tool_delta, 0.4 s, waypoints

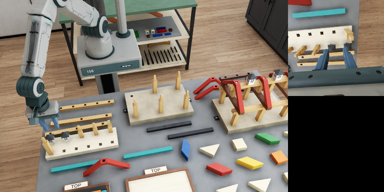R -402 787 590, 1 100 0, -98 1 -19, 34. Base. Camera 1816, -3 73 69, 100 4 0

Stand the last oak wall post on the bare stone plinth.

R523546502500501500500
